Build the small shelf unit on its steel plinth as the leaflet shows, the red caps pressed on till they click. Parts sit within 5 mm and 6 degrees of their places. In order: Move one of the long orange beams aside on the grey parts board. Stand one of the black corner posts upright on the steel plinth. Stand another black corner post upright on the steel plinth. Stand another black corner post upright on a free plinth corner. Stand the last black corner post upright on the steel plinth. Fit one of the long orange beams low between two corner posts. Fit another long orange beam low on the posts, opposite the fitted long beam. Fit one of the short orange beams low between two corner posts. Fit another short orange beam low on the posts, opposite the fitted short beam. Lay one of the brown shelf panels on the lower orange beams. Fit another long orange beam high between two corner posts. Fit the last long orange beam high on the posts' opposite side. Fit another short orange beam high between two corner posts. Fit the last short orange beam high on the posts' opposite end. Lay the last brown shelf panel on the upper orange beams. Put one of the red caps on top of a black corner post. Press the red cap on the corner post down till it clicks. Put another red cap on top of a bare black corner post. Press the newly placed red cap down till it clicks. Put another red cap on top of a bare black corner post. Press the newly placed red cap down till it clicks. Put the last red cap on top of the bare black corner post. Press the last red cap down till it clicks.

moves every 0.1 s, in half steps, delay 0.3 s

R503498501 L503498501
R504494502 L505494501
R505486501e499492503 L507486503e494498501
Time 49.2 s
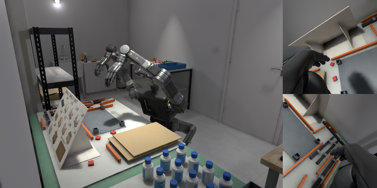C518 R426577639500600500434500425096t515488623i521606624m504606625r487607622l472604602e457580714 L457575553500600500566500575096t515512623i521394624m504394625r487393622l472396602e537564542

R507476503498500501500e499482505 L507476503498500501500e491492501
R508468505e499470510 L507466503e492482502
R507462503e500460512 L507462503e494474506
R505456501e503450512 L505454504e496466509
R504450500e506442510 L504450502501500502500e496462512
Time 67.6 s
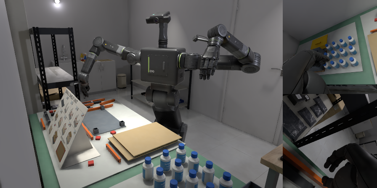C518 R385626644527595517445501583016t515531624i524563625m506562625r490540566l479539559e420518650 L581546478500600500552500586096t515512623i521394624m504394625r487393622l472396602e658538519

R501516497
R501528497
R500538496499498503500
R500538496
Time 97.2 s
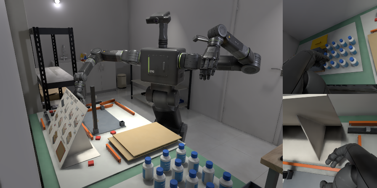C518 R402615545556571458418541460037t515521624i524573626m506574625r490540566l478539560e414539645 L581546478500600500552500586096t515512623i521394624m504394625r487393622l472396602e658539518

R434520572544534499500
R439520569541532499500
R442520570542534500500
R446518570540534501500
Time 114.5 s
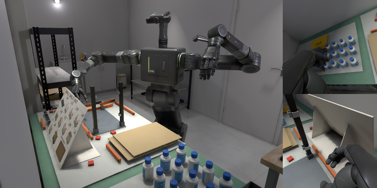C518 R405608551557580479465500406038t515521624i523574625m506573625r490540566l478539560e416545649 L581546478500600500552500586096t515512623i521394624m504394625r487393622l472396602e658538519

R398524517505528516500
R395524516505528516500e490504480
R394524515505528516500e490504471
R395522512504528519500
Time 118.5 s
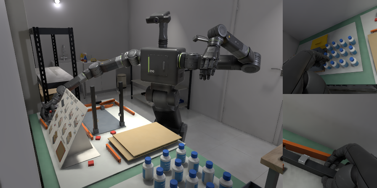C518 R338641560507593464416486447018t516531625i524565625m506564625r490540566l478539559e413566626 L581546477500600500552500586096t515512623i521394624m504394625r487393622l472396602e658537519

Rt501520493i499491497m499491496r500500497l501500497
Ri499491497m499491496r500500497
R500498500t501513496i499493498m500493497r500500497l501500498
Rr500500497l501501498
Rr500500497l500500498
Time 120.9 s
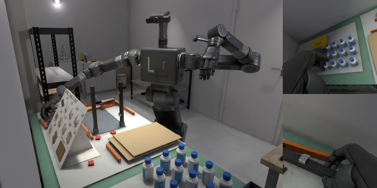C518 R337640560507593464416486447015t516532624i524563625m506563625r491541557l480538554e413565627 L581546477500600500552500586096t515512623i521394624m504394625r487393622l472396602e658537519

R502464499
R502484499
hold
hold
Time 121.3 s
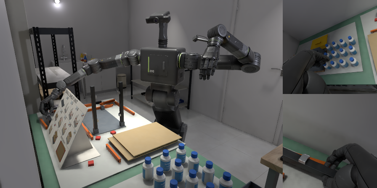C518 R337630560507593464416486447015t516532624i524563625m506563625r491541557l480538554e412558631 L581546477500600500552500586096t515512623i521394624m504394625r487393622l472396602e658537519

hold
hold
hold
R503496498
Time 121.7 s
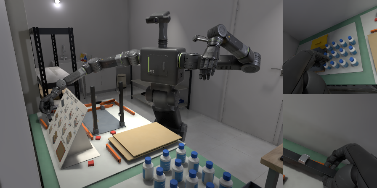C518 R337629560507593464416486447015t516532624i524563625m506563625r491541557l480538554e412557632 L580546477500600500552500586096t515512623i521394624m504394625r487393622l472396602e658537519

hold
R502496499
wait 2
R508482502505492509500
R518466506510484517500
R529448513513476525500
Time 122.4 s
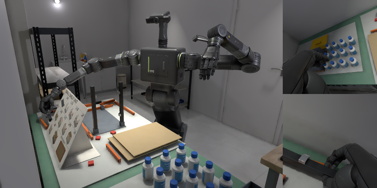C518 R338629559507593464416486447015t516532624i524563625m506563625r491541557l480538554e412557632 L581546477500600500552500586096t515512623i521394624m504394625r487393622l472396602e658537519

R541440517512470532500
R548438522512468539500
R554440524511468542500
R553444522510468543500
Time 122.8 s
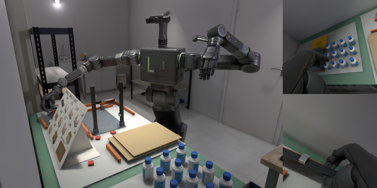C518 R340624561501595470423481439015t516532624i524563625m506562625r491541557l480538554e412552638 L580546477500600500552500586096t515512623i521394624m504394625r487393622l472396602e658537519

R555448521507468543500
R555452521507468543500
R554454519507470543500e535474554 Le500498500
R553460517509470541500e537492554 Le500498500
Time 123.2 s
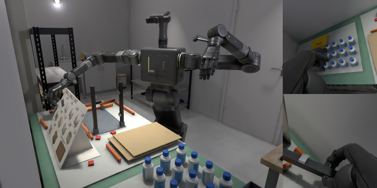C518 R349612566479595475446468422015t516532624i524563625m506562625r491541557l480538554e417543652 L581546478500600500552500586096t515512623i521394624m504394625r487393622l472396602e658537519

R553464517508472540500e540506555 Le500498500
R553468517507472543500e542512554 Le500498500
R553472517507472543500e542506550
R555476518508470544500e541500545 Le500504496
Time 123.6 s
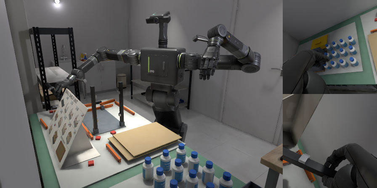C518 R358603571457586473476460411015t516532624i524563625m506562625r491541557l480538554e424538663 L581546478500600500552500586096t515512623i521394624m504394625r487393622l472396602e658537519

R555476518508470544500e541494541
R554482519511470545500e539492537 Le499504494
R550484521511470545500
R550494521510470543500
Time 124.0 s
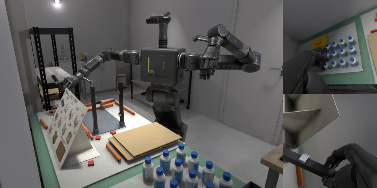C518 R368596575439572467506462408015t516532624i524563625m506562625r491541557l480538554e433540674 L581546478500600500552500586096t515512623i521394624m504394625r487393622l472396602e658537519

R548496522510470543500
R545502520510470540500
R539508518510472536500
R532514514508476528500
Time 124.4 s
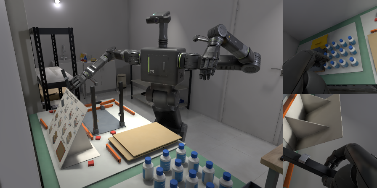C518 R379593579427552457535475410015t516532624i524563625m506562625r491541557l480538554e441538681 L581546478500600500552500586096t515512623i521394624m504394625r487393622l472396602e658538519

R521514508505480520500
R512516504506484513500
R505518501505488509500
R500512500503494505500
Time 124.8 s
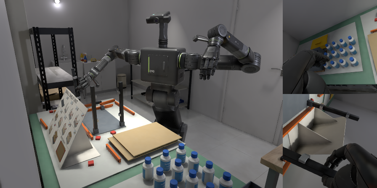C518 R387593583425536445557492418015t516532624i524563625m506562625r491541557l480538554e445536684 L581546478500600500552500586096t515512623i521394624m504394625r487393622l472396602e658538519

hold
hold
hold
hold
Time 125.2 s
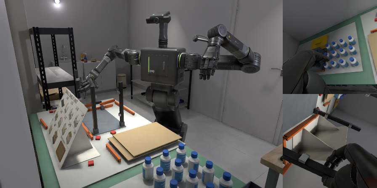C518 R389597584427532439564499423015t516532624i524563625m506562625r491541557l480538554e444536683 L581546478500600500552500586096t515512623i521394624m504394625r487393622l472396602e658538518

hold
R498500497
hold
hold
hold
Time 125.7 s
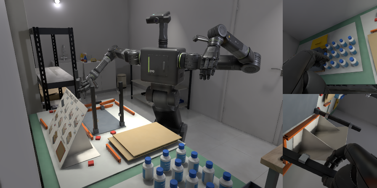C518 R389597584427532439564499423015t516532624i524563625m506562625r491541557l480538554e444536683 L581546478500600500552500586096t515512623i521394624m504394625r487393622l472396602e658538519

R500502496503500501500
R499506494504500500500
R499510494504500500500
R498512497
R499512498
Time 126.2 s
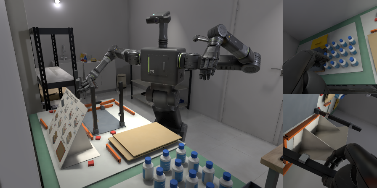C518 R388597584427532440564500423015t516532624i524563625m506562625r491541557l480538554e444536683 L581546478500600500552500586096t515512623i521394624m504394625r487393622l472396602e658538519

R499510498
R501506497
hold
hold
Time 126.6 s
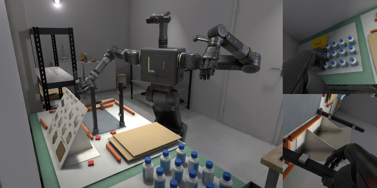C518 R388600583427534440564501423015t516532624i524563625m506562625r491541557l480538554e443537682 L581546478500600500552500586096t515512623i521394624m504394625r487393622l472396602e658538519

hold
R501510497
R501522497
R499528498
R499526498
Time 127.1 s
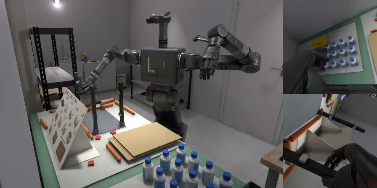C518 R388601583427534440564501423015t516532624i524563625m506562625r491541557l480538554e442537682 L581546478500600500552500586096t515512623i521394624m504394625r487393622l472396602e658538519

R499518498
hold
hold
hold
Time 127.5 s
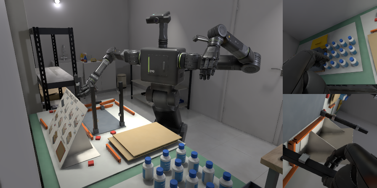C518 R388606583427534440564501423015t516532624i524563625m506562625r491541557l480538554e441540681 L581546478500600500552500586096t515512623i521394624m504394625r487393622l472396602e658538519

hold
Rt500507498i500497499m500497499l500500501
Rt501500500i500499500m500499500l500500501
Rt500499500i500501500m500501500l501500500
Rt500499500i500502500m500502500l501500500
Rt500499500i500503500m500503500
R499498498t500498500i500503500m500503500
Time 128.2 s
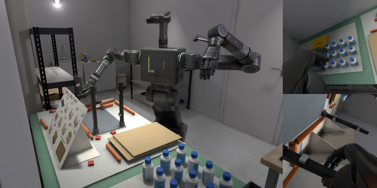C518 R388607583427533440564501423018t516531624i524564625m506563625r491541557l479538554e441541680 L581546478500600500552500586096t515512623i521394624m504394625r487393622l472396602e658538519

Rt500491500i500508500m500508500r500500502l500500501
Ri500506500r499501504l500500503
Rt499493500r499500505
Rm500502500
Ri500501500r500500502l500500501
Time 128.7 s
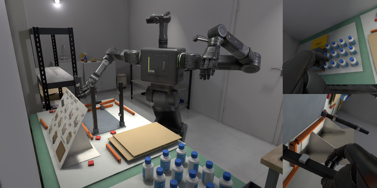C518 R388607583427534440564501423029t516525624i524570625m506570625r491541558l479538555e441541680 L581546478500600500552500586096t515512623i521394624m504394625r487393622l472396602e658538519

Rt500499500r500500502l500500501
R507496503r500500502
R517490513r500500502l500501501
R527486521r500500502
R532484523l500501501
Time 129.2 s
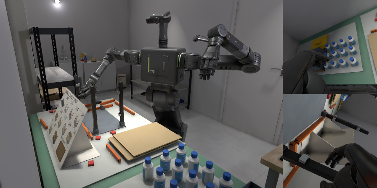C518 R388607583427534440564501423037t515521624i524573625m507573625r490541563l479538558e441541680 L581546478500600500552500586096t515512623i521394624m504394625r487393622l472396602e658538519

R532482523r500499501
R530478522
R532476525
R535470528
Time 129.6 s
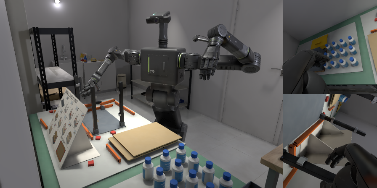C518 R393604587427534440564501423038t515520624i524573625m507573625r490541565l478539559e446538684 L581546478500600500552500586096t515512623i521394624m504394625r487393622l472396602e658538519

R531474524
R516484511
hold
hold
